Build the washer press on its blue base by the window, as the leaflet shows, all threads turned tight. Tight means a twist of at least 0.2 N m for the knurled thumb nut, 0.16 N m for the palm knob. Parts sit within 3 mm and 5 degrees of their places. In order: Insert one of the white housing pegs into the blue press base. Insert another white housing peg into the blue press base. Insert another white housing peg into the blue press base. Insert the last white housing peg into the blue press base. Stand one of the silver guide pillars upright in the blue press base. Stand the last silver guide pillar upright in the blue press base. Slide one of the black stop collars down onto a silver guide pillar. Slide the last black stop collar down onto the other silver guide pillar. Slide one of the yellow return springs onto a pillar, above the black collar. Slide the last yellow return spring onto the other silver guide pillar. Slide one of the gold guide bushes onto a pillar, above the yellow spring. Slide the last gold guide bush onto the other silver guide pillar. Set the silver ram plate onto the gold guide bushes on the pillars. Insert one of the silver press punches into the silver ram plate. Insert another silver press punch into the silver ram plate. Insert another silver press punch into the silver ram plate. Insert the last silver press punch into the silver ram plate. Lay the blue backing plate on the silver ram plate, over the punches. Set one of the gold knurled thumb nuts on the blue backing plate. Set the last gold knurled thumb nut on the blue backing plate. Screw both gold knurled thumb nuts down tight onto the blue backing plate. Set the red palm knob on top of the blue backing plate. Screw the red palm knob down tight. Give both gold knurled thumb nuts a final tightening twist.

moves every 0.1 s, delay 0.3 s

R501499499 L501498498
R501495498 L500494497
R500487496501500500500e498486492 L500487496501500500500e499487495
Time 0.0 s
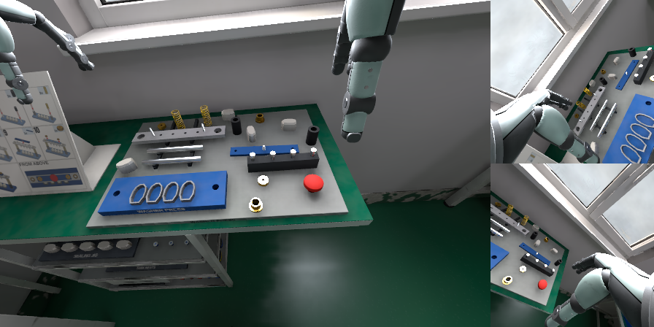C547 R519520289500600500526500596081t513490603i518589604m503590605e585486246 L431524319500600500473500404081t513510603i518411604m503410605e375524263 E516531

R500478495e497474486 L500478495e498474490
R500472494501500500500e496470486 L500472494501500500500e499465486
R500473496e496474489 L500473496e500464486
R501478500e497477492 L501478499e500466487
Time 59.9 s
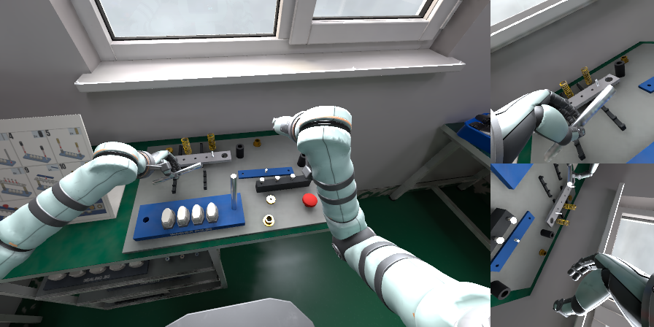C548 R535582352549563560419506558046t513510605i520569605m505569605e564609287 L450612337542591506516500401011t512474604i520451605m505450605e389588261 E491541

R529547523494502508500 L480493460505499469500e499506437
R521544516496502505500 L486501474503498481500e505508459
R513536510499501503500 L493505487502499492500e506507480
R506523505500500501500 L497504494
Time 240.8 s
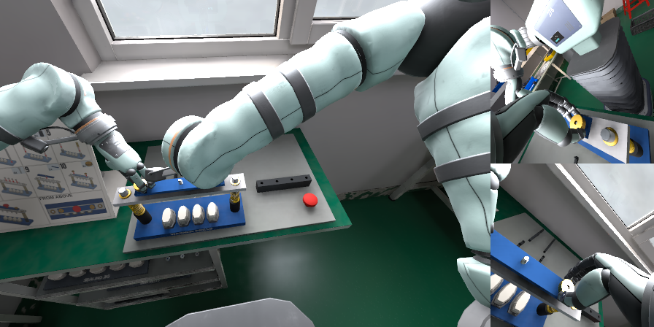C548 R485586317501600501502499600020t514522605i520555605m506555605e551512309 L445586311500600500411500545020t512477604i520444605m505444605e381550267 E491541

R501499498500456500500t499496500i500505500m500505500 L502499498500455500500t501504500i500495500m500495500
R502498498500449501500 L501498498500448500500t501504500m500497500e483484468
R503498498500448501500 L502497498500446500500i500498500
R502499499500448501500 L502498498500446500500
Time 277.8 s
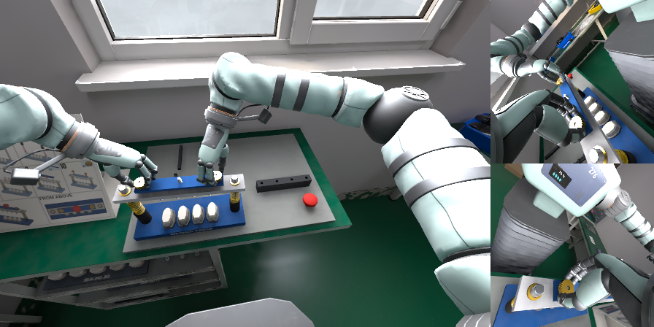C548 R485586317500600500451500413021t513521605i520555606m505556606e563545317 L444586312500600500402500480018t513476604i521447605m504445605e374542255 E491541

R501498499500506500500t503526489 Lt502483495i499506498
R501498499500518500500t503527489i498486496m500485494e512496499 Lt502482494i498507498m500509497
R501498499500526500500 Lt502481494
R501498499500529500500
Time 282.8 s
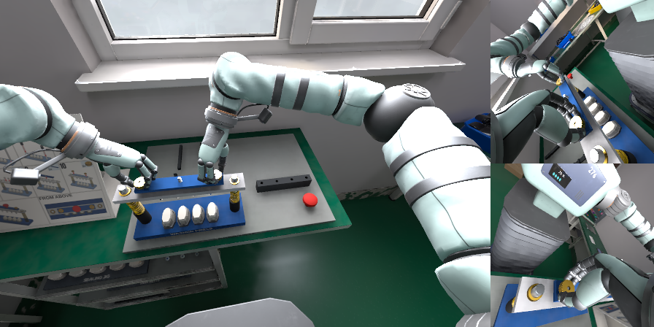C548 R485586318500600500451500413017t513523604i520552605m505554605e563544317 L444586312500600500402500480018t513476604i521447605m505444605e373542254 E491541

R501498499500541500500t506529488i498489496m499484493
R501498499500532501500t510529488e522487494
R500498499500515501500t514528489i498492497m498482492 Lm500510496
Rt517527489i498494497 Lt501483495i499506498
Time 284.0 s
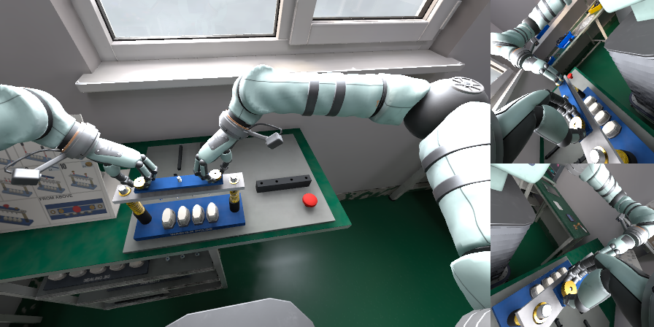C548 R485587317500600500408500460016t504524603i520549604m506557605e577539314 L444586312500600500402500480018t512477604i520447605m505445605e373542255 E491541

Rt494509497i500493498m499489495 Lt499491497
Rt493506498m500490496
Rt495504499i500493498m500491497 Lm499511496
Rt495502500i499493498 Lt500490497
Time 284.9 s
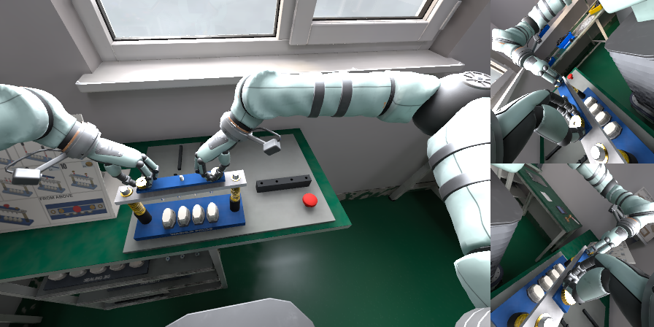C548 R485586318499600499404499473000t519541600i519548605m506551605e578537314 L445586312500600500402500480018t513474604i520445606m505443606e374542255 E491541

Rt496470500i499519499m500518499 Lt500502500i500498500m500498500
Rt498485499 Lt500502500i500497500m500497500
Rt499494499 Lt499509500i500491500m500492500
Lt500509500m500495500
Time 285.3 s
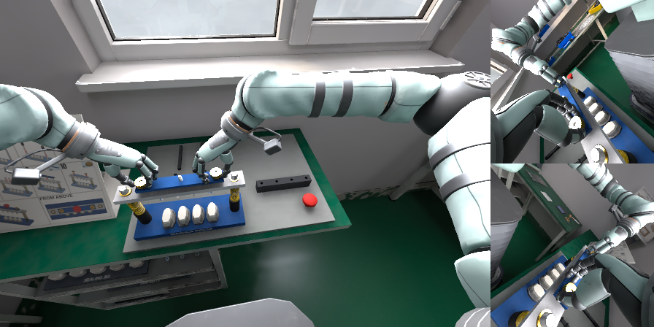C548 R485586318500600500404500473036t514516605i521565607m505565606e579537314 L444586312500600500402500480022t513477604i520444606m505441606e373542255 E491541

Lt500506500
Li500499499
hold
hold
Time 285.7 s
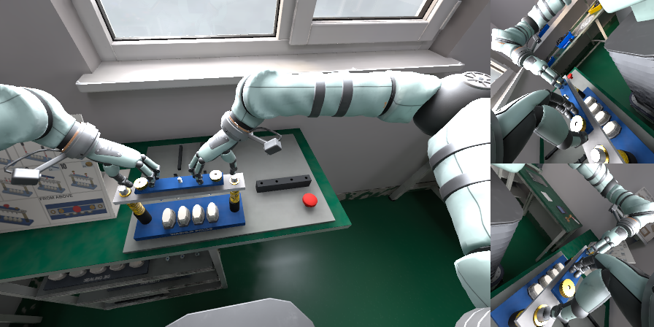C548 R485586318500600500404500473061t512502604i520576605m505576605e579537314 L444586312500600500402500480036t513484604i520436606m505435606e373542255 E491541

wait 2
R501498499
R501497499 L501498499
R502492499 L499492499
R503482499 L497484498
R511477500 L488481497500499500500
R526478502501499500500 L474483494500498500500
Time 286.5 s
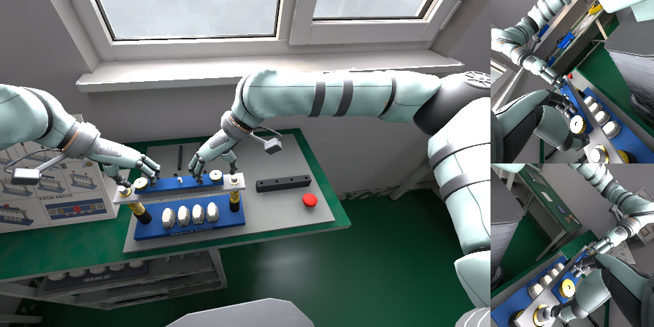C548 R485586318500600500404500472061t512502604i520576605m505576605e579537314 L444586312500600500402500480039t513486604i520435605m505435606e373542255 E491541

R541488504500498500500 L469491493500497500500
R553503505500497500500 L475501494
R558515507500497500500 L484505497
R559523508499497499500 L493503499500499501500
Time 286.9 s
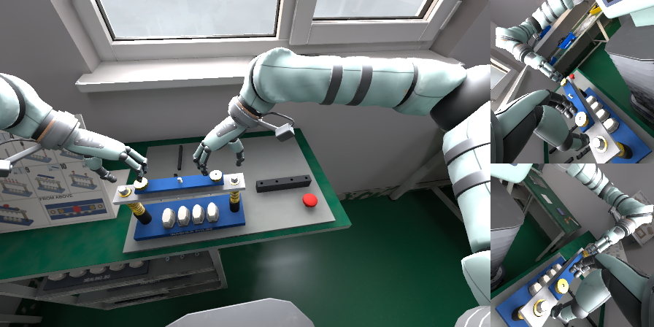C548 R491578319500600500404500472061t512502604i520576605m505576605e584533311 L438580311500600500402500478039t513486604i520435605m505435606e372538249 E491541

R558528507499497499500e534511476 L499501500
R556530506500497499500e531509475 Le501498502
R553533505500497499500e527511476
R551536505500497499500e520511480
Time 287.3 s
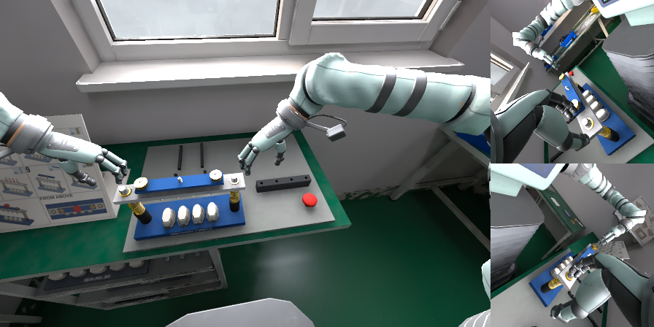C548 R515583322499600500405499468061t512502604i520576605m505576605e602538302 L429581310500600500403500476039t513486604i520435605m505435606e370538244 E491541

R546538505500497499500
R540540504500498500500
R530536503500499500500t500500501
R518528502500499499500
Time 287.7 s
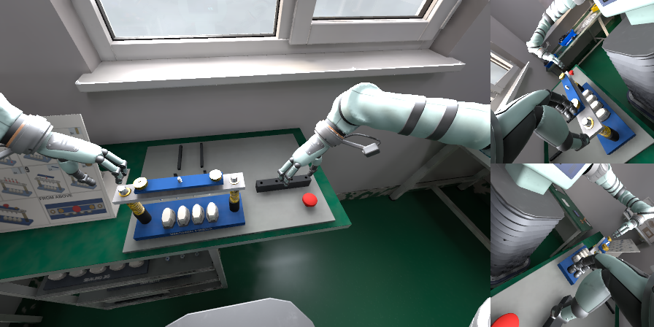C548 R538598325500600500407500464061t512502604i520576605m505576605e615542291 L429581310500600500403500476039t513486604i520435605m505435606e370537244 E491541

R509518500
R503508499
hold
hold
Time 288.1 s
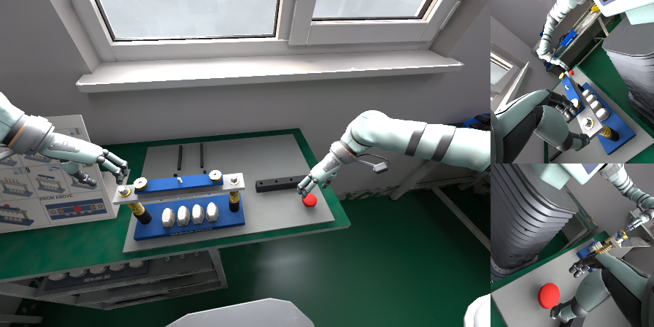C548 R551615327499600499408499461062t512502605i520576605m505576605e618549287 L429581310500600500403499476039t513486604i520435605m505435606e369537244 E491541

hold
hold
hold
hold
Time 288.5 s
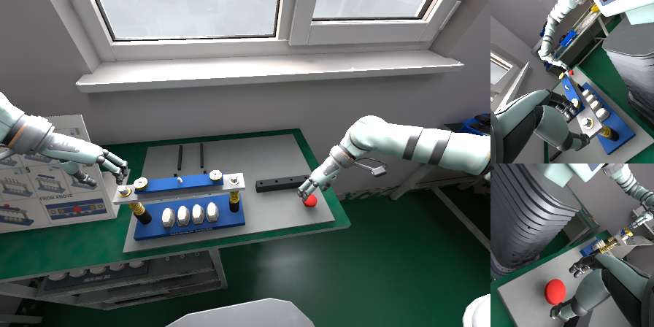C548 R552617327500600500408500461061t512502605i520576605m505576605e618550287 L429581310500600500403499476039t513486604i520435605m505435606e370537244 E491541

hold
hold
R499498499 L499499498
hold
L500499499
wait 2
R500501499i500498500m500497500
R500505499t500503500i500495500m500495500
R499510498m500495500
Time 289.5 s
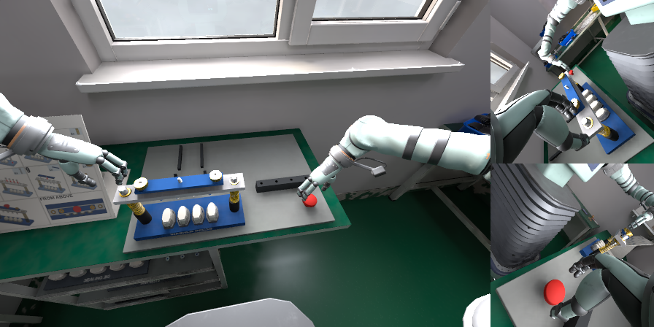C548 R552617327500600500408500461061t512502605i520576605m505576605e618550287 L429582310500600500403500476039t513486604i520435605m505435606e370537244 E491541

R499515498501500500500i500495500m500495500
R499515499t500503500i500495500m500495500
R500512499i500495500m500495500
R500507499t500503500i500495500m500495500
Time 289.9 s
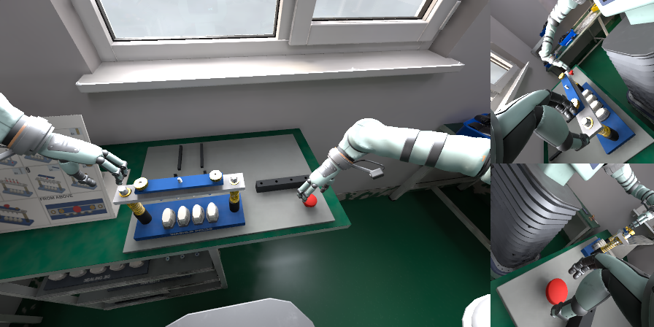C548 R552620327500600499408500461055t512504605i520572605m505572605e618551288 L429581310500600500403500476039t513486604i520435605m505435606e370537244 E491541

Rt500503500i500495500m500495500
Ri500495500m500495500
Rt500503500i500495500m500495500
Rt500504500i500495500m500495500
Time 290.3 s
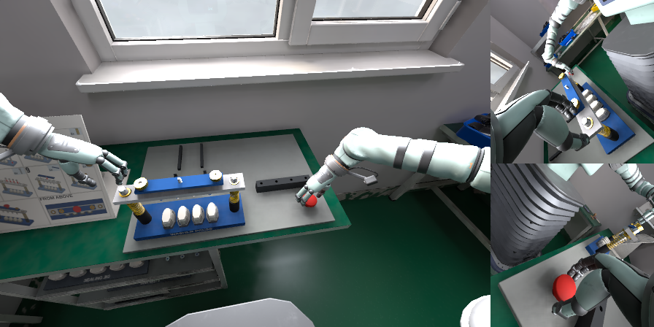C548 R552626327500600500408500461047t512507605i520566605m505566605e617555288 L429581310500600500403499476039t513486604i520435605m505435606e370537244 E491541

R500499499i500495500m500495500
Rt500501500i500499500m500499500
Rt501507499i500497499m500498499
R501498499t501513498i500495498m500496498
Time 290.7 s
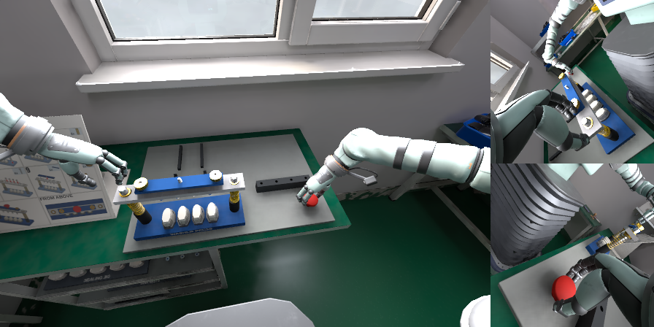C548 R552626327500600500408500461039t512509605i520561606m505560605e617555288 L429581310500600500403500476039t513486604i520435605m505435606e370537244 E491541

R500495499t501515498i499494499m500494498
R499484499t501515498i499492499m500492498
R497471498i499491499
R490458497i499491498
R483449497500499500500e497477504
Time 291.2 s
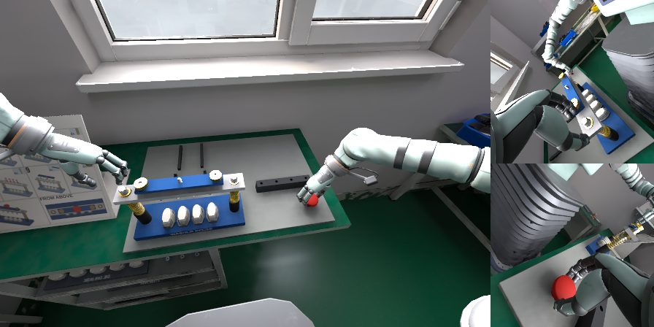C548 R552625327500600500408500461036t513511604i520560605m505559605e617554288 L429582310500600500403499476039t513486604i520435605m505435606e370537244 E491541

R474448496e492478509
R465450495
R457455494
R452460492
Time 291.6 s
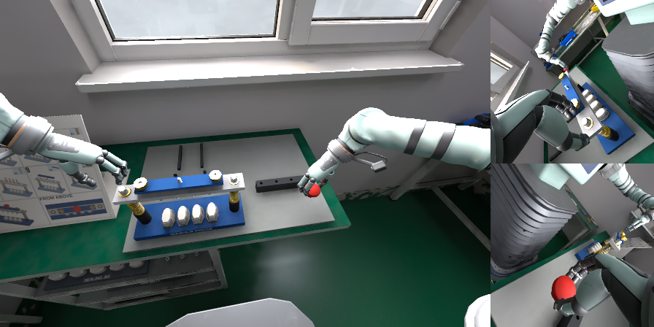C548 R548608326500600501408500461036t513511605i520559606m505559605e617546288 L429581309499600500403499476039t513486604i520435605m505435606e369537244 E491541

R448466492
R445471492500499501500e464492529
R443475492e460490528
R442478491e456490526
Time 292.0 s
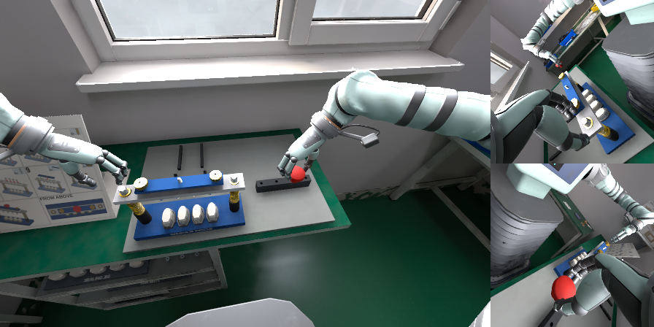C548 R529589324501600501408501461036t513511605i520559605m505558605e610540296 L429581310499600500403499476039t513486604i520435605m505435606e370537244 E491541

R441482491e451492524
R440486491500499501500e447493521
R440490491
R442493492
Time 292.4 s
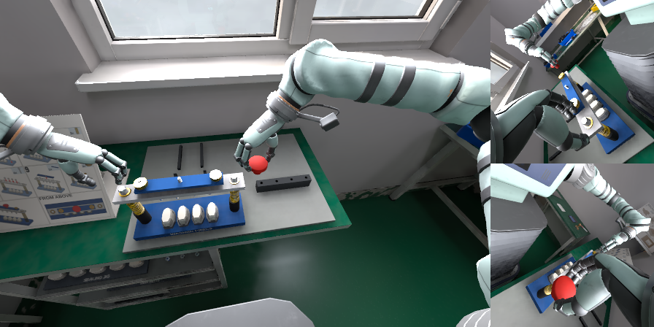C548 R504577320501600500409501460036t513511605i520559605m505558605e593535307 L429581309499600500403499476039t513486604i520435605m505435606e370537243 E491541

R449499493
R458503494
R474506496
R489507498
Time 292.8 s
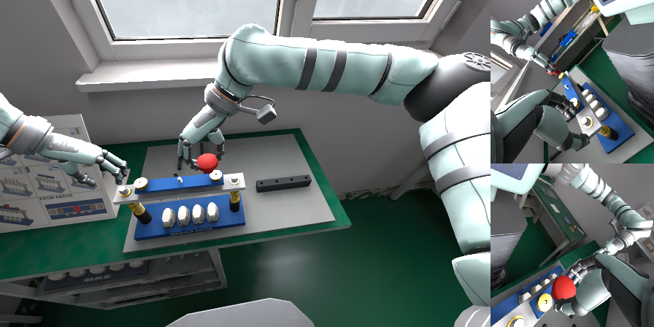C548 R478573317501600500409501459036t513511605i520559605m505558605e569532315 L429581309500600500403499476039t513486604i520435605m505435606e370537243 E491541

R497504499
R500501499
R501500500
hold
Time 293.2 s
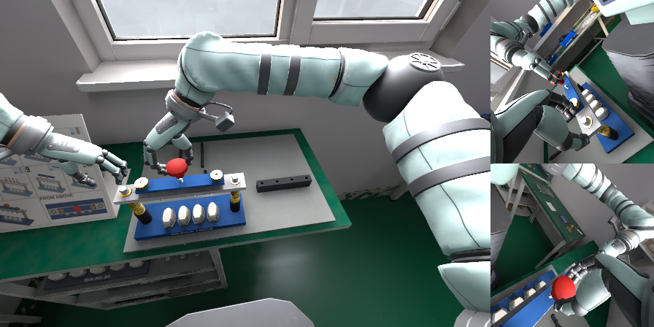C548 R465575315500600500409500459036t513511605i520559605m505558605e557533316 L430581309500600500403500476039t513486604i520435605m505435606e370537244 E491541

hold
hold
hold
hold
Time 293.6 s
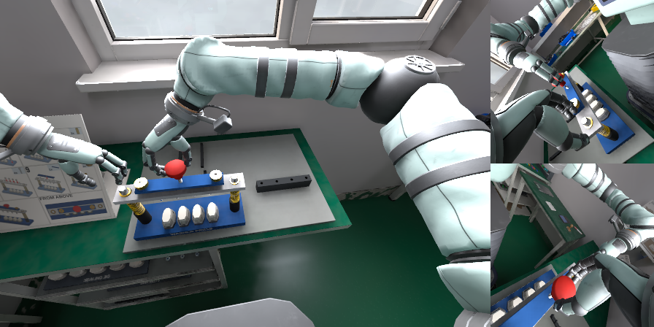C548 R464576315500600500409500459036t513511605i520559605m505558605e556534316 L429581309500600500403500476039t513486604i520435605m505435606e370537243 E491541

hold
R503499499
hold
hold
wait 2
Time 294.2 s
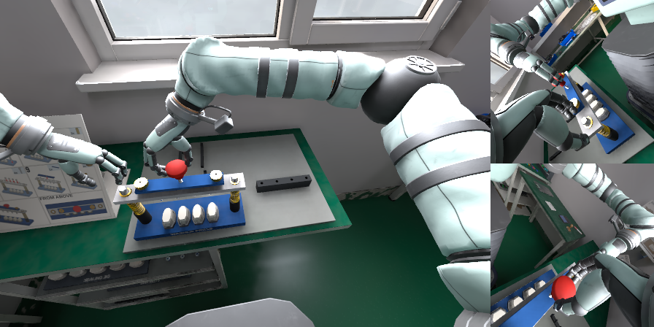C548 R464576315500600500409500459036t513511605i520559605m505558605e557534316 L429581309500600500403500476039t513486604i520435605m505435606e370537243 E491541

R501499499500500499500
R500501499
R500503499
R501504499
R502505499
R502506499e500501500
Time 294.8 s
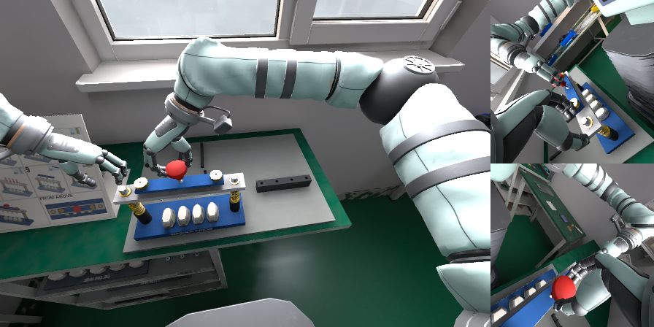C548 R464577315501600500409501459036t513511605i520559605m505558605e556534316 L429581309500600500403500476039t513486604i520435605m505435606e370537243 E491541

R502507499e499501500
R501504499e497505501
R502502499e498504501
R502500499
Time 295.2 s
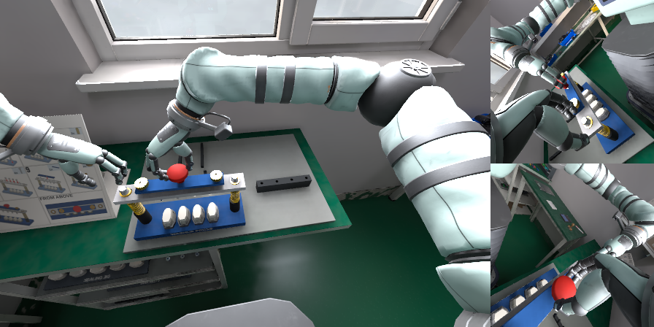C548 R464580315501600500409501459036t513511605i520559605m505559605e556535316 L429581309500600500403500476039t513486604i520435605m505435606e370537244 E491541

hold
hold
Re499508501
Re498519502
Re498527502
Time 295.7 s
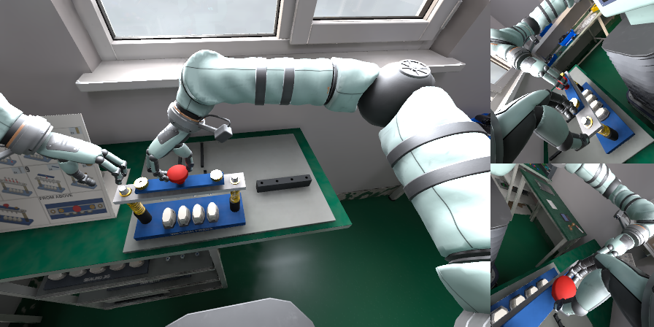C548 R464581315501600500409501459036t512511604i520559605m505559605e556535316 L429581309500600500403500476039t513486604i520435605m505435606e370537243 E491541

R502500499500501500500e499527501
R502500500500509500500e502514501
R502500500500520500500
R502499501501536499500
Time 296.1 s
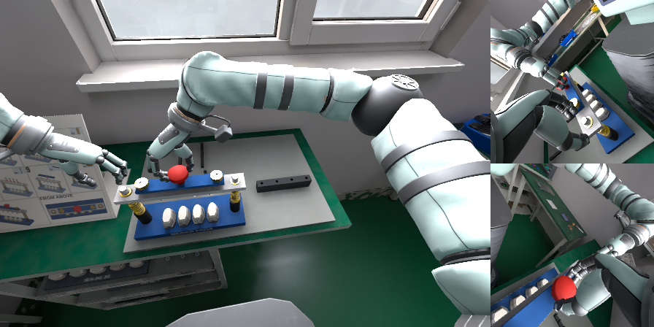C548 R464581315501600500409501459036t512511604i520559605m505559605e556542317 L429581310500600500403500476039t513486604i520435605m505435606e370537244 E491541

R502500501501549499500
R503500501500554500500e500465495
R504499501500555501500
R503500500500555501500
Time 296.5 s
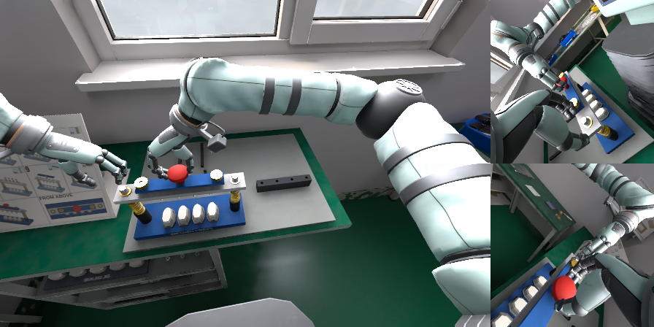C548 R464581315502600500401502489036t512511604i520559605m505559605e559540317 L429581309500600500403500476039t513486604i520435605m505435606e370537243 E491541

R503500500500555500500
R504499500501555499500
R504499500501555499500
R504499499501555500500
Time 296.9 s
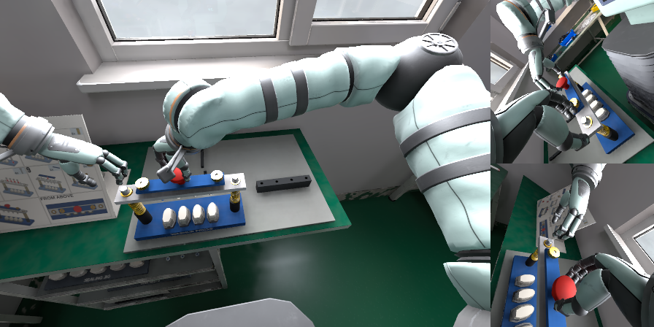C548 R464581316501600499425501566036t512511604i520559605m506559605e555525314 L429582310500600500403500476039t513486604i520435605m505435606e370537244 E491541

R504499498501555500500
R504499498501555499500
R503499498500548499500
R502498498500527500500
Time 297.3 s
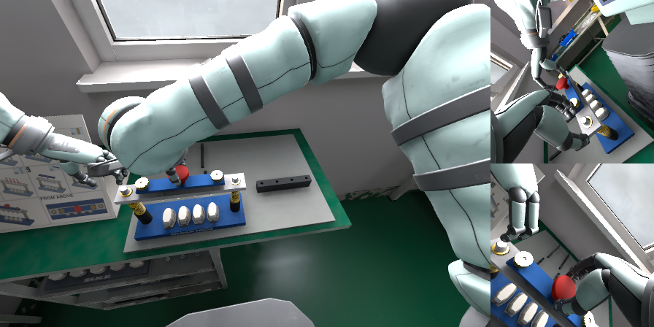C548 R466581317500600498498502600036t513511605i520559605m506558605e535509304 L430582310500600500403500476039t513486604i520435605m505435606e370537244 E491541

hold
hold
R502499499501500500500
hold
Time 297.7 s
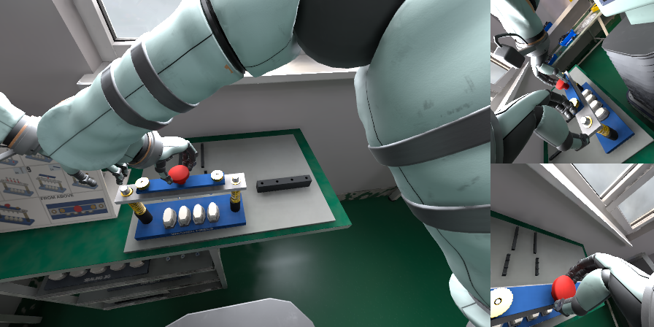C548 R467581316499600499560501580036t512511604i520559605m506558605e520504293 L430582310500600500403500476039t513486604i520435605m505435606e371537244 E491541

R501499499500500500500
R502499499
Rt502512499i499494499m500495498
R501499499500498500500t500504500i500498500m500498500
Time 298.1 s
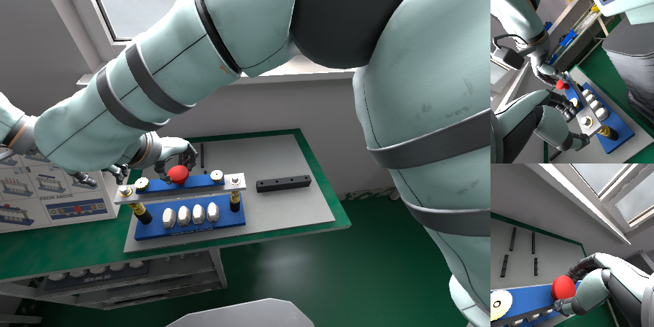C548 R466581316499600500561501580036t512510604i520559605m506558605e519504292 L430582310500600500403500476039t513486604i520435605m505435606e370537244 E491541

R501499499500496500500t500499500i500501500m500501500
R501499499500494500500t500499500i500501500m500501500
R501499499500488500500t499498500i500502500m500502500e506499503
R500499499500470500500t499498500i500502500m500503500
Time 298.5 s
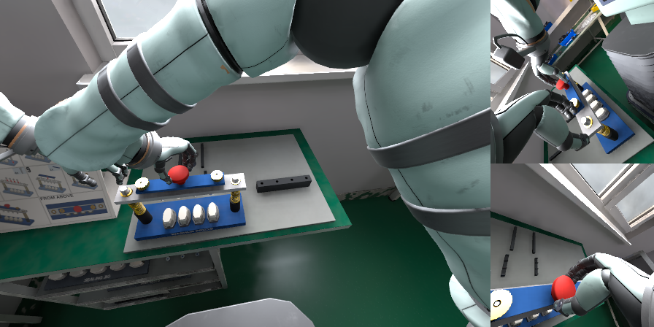C548 R466581316500600499559501580036t513510605i520559606m506558605e519504292 L430582310500600500403500476039t513486604i520435605m505435606e370537244 E491541

R499498499500452500500t499495500i500507500m500508500
R500498499500444501500t500497500i500511500m500512500
R500499499499442501500t500500499i500508500m500509500
R500499499500443500500t500503500m500504500
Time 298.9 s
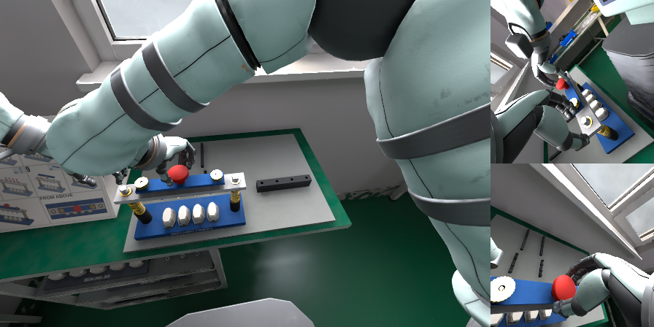C548 R466581316500600499537501593041t513507605i520562606m506561606e524503295 L430581310500600500403500476039t513486604i520435605m505435606e370537244 E491541

R500499499500443501500i500500499
R501499498499442501500i500499500m500499500
R501499498500442500500t500501500e534545514
R501499499500443501500
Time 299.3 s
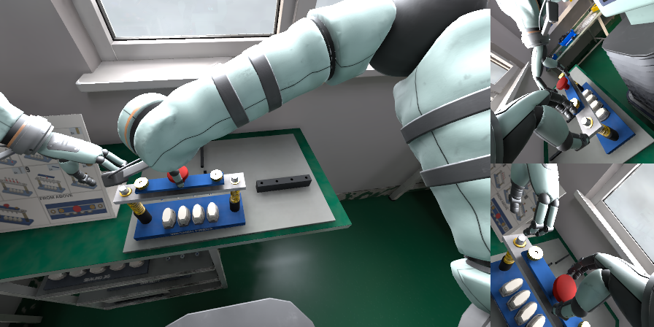C548 R465581316501600499453501588053t513506604i520571606m506572606e546514309 L429581309500600500403500476039t513486604i520435605m505435606e370537244 E491541

R501499500499442501500
R501499499499442501500
R501499499499443500500
R501499499499442500500
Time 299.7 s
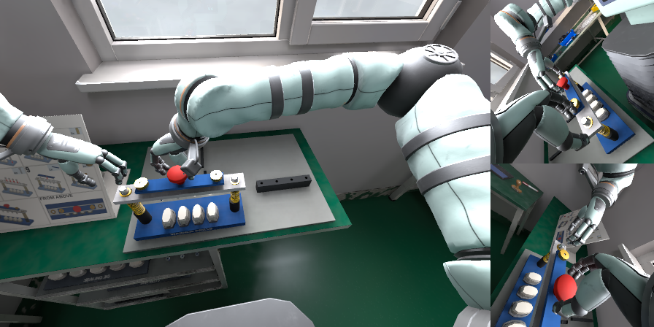C548 R465581315502600501402501519050t513508605i520570606m506571606e561532316 L429581309500600500403500476039t513486604i520435605m505435606e370537244 E491541

R501498498499446501500
R501498498499466501500
R501498498500488500500
hold
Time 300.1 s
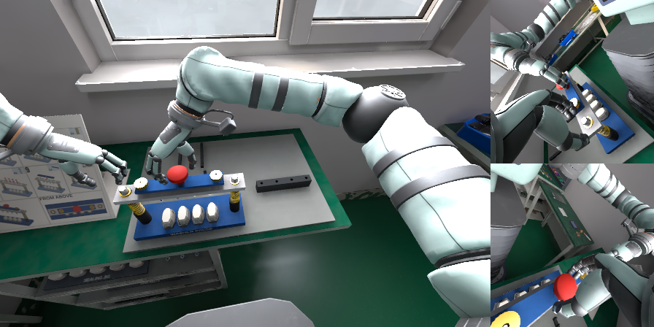C548 R465581316501600501423501436050t513508605i520570606m506571606e552545317 L429581309500600500403500476039t513486604i520435605m505435606e370537243 E491541

hold
R502499499t500503500i500498500m500497500
R501499499500502499500t500505500i500496500m500495500
R501499499500505500500i500496500m500495500
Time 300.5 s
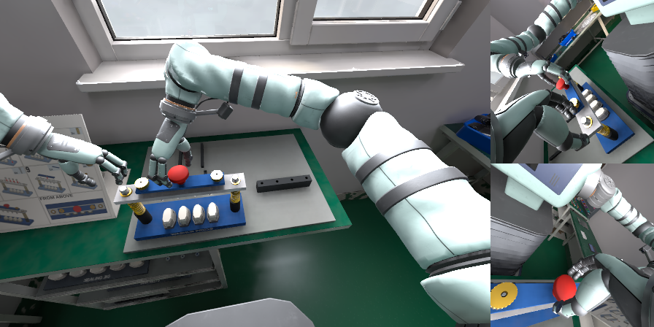C548 R465581315499600500446500416050t513508605i520570606m506571606e545547316 L430581309500600500403500476039t513486604i520435605m505435606e370537244 E491541

R501499499500507500500t500504500i500495500m500495500
R502499499500512500500t500504500i500496500m500496500
R502499499500519500500i499498500
R502499499501534500500t501507499i499497499m500496498
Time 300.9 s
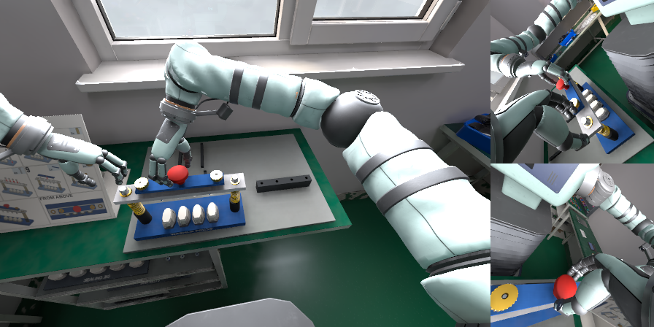C548 R465581315500600500442500418043t513512605i520567606m506567606e546547316 L429581309500600500403500476039t513486604i520435605m505435606e370537243 E491541

R501499500501548500500t502512498i499494499m499493498
R502499500500554500500t502513498
R502498499500556501500t501513498i499492499m500492498
R501498499500556501500m500491498
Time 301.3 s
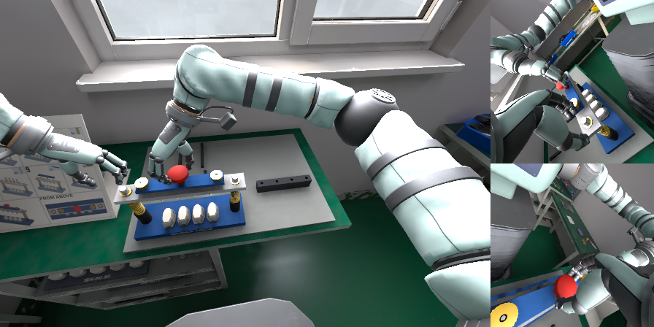C548 R465581315501600500419501442038t512514605i520564606m506564606e553546317 L429581309500600500403500476039t513486604i520435605m505435606e370537244 E491541

R501499499500556501500
R501499499500556500500t501511498i500493499m500492498
R502499499501556500500t501510498i500494499m500493498
R502499500501556500500t501509499i499495499m500494499
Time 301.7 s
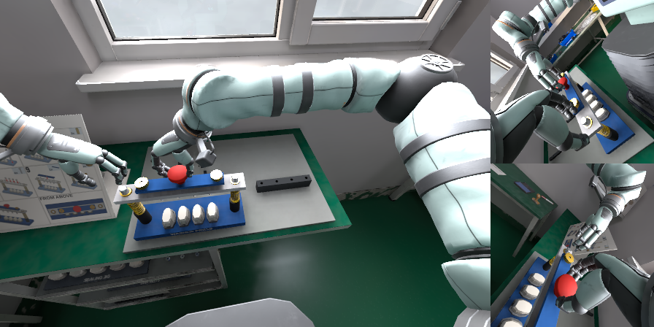C548 R465581315501600500402501521036t512515604i520564605m505564605e561531316 L429581309500600500403500476039t513486604i520435605m505435606e370537244 E491541

R502499500501556499500t501508499
R502498499501556499500
R502499499501556499500t500509499
R502499499501556499500t500510499
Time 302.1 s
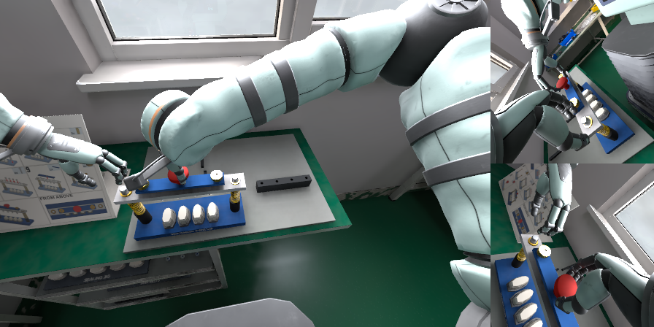C548 R465581315500600499452501588036t513515604i521563605m506564605e547514310 L429581310500600500403500476039t513486604i520435605m505435606e370537244 E491541

R502498499501544500500
R502498499501521500500
R502499499500505500500
Rt500509499i500497500m500496499
